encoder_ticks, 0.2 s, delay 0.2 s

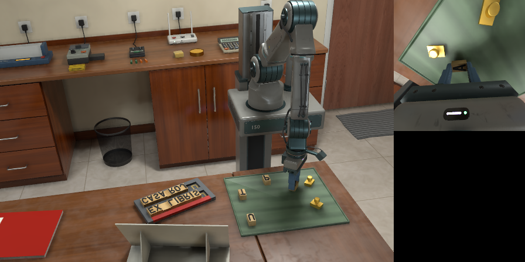R joints -6 40 -6 126 16 15 -67, 453 5 29, 0 0 -100, 80 -61 0, 35. Torso joints 525. Base. Camera 1616 -417 928, -87 7 -49, 11 99 -5
1975,2504,1975,3483,2233,2214,1285,35,525,0,0,2048

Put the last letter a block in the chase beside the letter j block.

2004,2420,1929,3505,2233,2281,1316,27,525,0,0,2048
